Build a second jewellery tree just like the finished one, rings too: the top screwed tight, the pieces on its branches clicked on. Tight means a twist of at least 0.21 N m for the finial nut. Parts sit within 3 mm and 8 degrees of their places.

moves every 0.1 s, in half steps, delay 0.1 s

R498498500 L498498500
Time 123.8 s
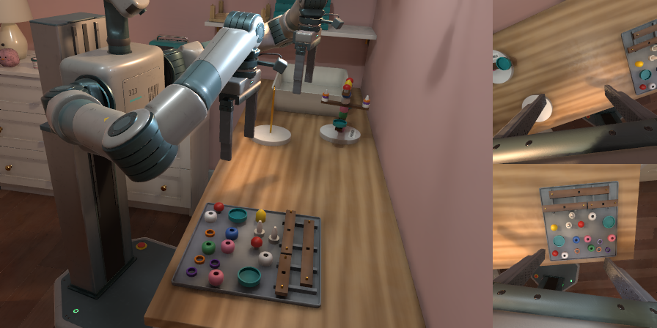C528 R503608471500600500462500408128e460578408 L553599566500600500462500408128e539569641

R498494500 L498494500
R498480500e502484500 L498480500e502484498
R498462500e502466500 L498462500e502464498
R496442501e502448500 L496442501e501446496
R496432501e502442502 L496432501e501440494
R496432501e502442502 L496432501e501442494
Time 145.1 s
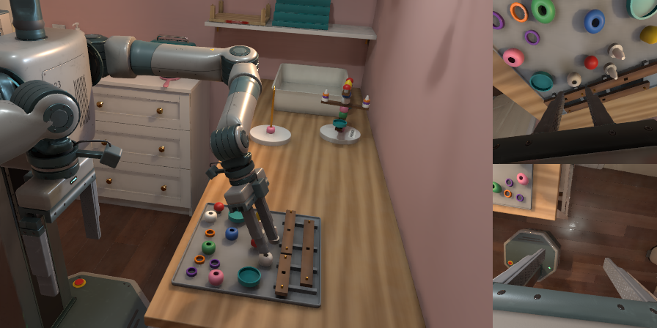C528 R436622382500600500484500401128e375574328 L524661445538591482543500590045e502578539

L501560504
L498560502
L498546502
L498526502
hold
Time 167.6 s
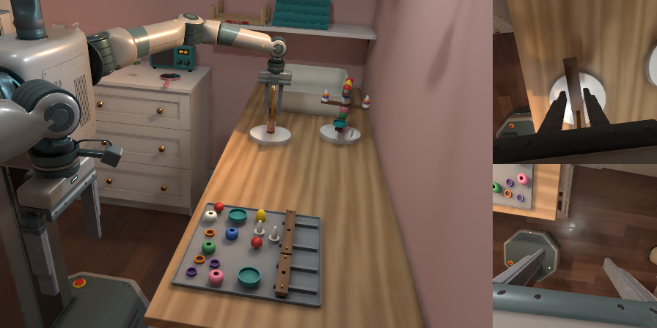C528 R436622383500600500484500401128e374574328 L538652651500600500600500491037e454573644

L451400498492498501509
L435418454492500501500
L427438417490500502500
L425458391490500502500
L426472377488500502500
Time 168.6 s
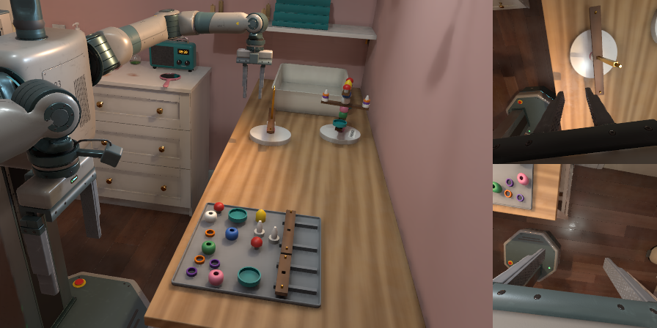C528 R436622383500600500484500401128e374574328 L514630619500599488600499491046e433571654

L450508358488500502500
L452512358488500502500
L456514357488500502500
L458516357488500502500e539484481
L460516357490500502500
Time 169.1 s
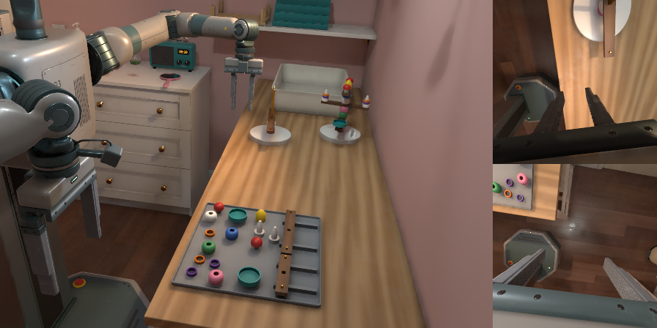C528 R436622383500600500484500401128e374574328 L504632590499598482600500491046e437571652

L462516356490500502500
L464518356490500502500
L466520356490500502500e574478457
L468522355490500502500e581476450
L469522355490500502500e587476441
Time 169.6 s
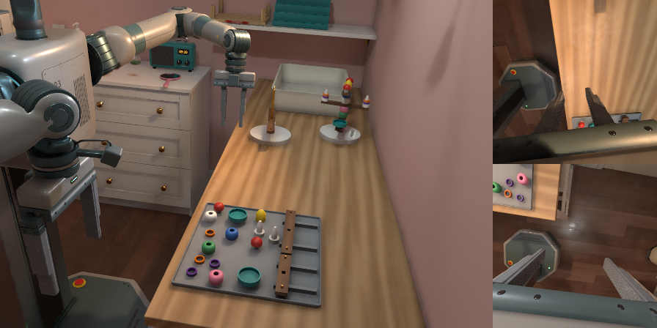C528 R436622383500600500484500401128e374574328 L498635564498597477600500491046e447567647

L471524355490500502500e592482434
L473524354488500502500e596488421
L476524356e598492417
L476526356490500502500e596494409
L478526356490500500500e596496395
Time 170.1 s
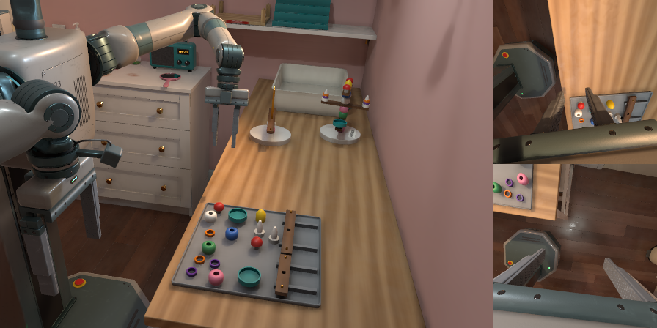C528 R436622382500600500484500401128e374574328 L492640534497596472600500491046e467563632

L480528355490500500500e593502389
L482528355490500502500e588506386
L484528355490500502500e583512379
L484530355490500502500e576520374
L486530356490500500500e568528373
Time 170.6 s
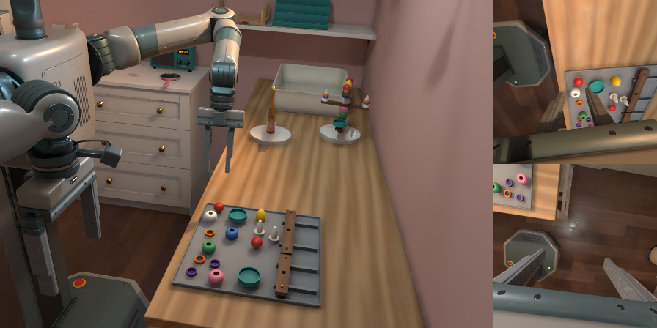C528 R436622382500600500484500401128e374574328 L489646501497594466600500491046e489563604

L488532356490500500500e561532366
L490532356490500500500e552532365
L492534357490500502500e544534365
L493534361492500501500
L494534369492500499500
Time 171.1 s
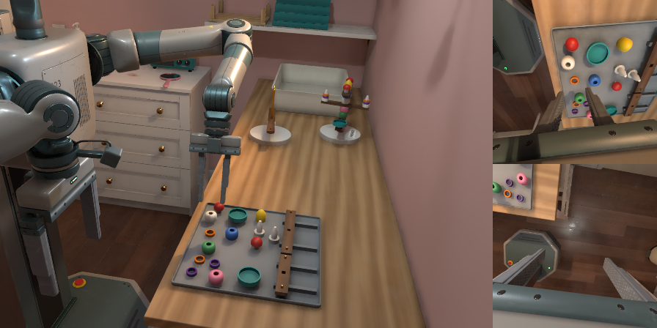C528 R436622382500600500484500401128e374574328 L487653471496592461600500491046e500569576

L494532392492500499500
L495526420
L496516454
hold
hold
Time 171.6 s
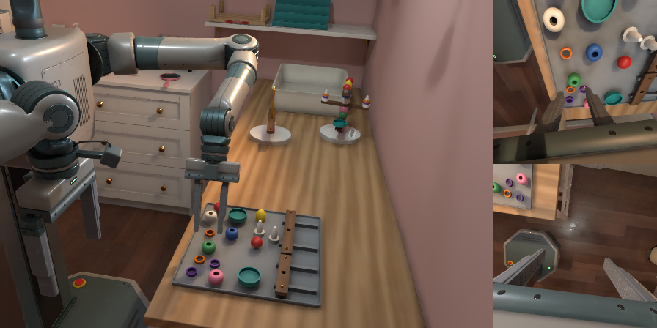C528 R436622382500600500484500401128e374574328 L487659453496591458600500491046e502574562

hold
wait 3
L501500504
hold
hold
hold
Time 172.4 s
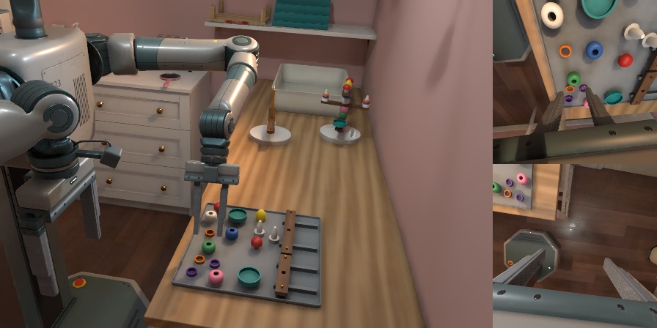C528 R436622382500600500484500401128e374574328 L487659452496591458600500491046e502575562

hold
L499512504
L499528504
L499550504e501530494
L499562504
L498558502
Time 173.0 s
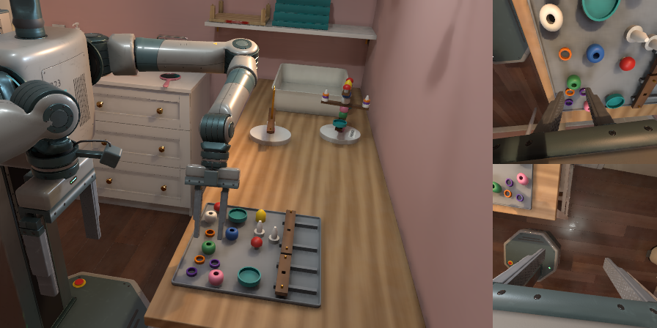C528 R436622382500600500484500401128e374574328 L487663453496591458600500491046e502578562

L498546502
L498526502
hold
L498502502
L498498502500500500474
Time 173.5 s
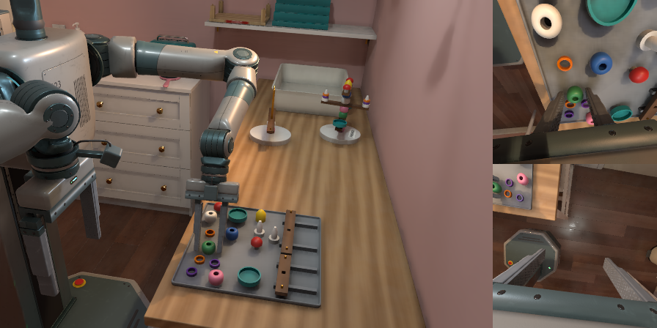C528 R436622382500600500484500401128e374574328 L487673453496591458600500491046e502584561

hold
L498498502
hold
L499496504
L502482514
L507466531
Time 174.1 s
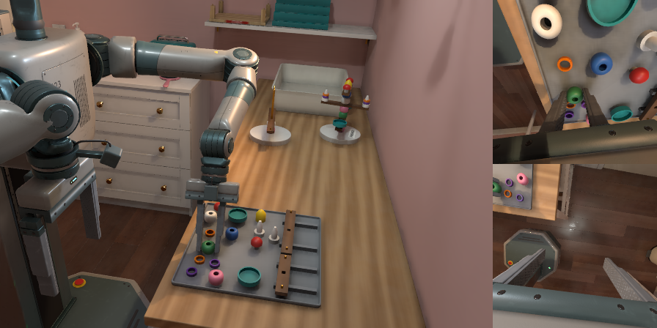C528 R436622382500600500484500401128e374574328 L487672453496591458600500491034e502583561

L515448562
Re500500500 L522440592e487450593
L529436613
L531440623
L531444627
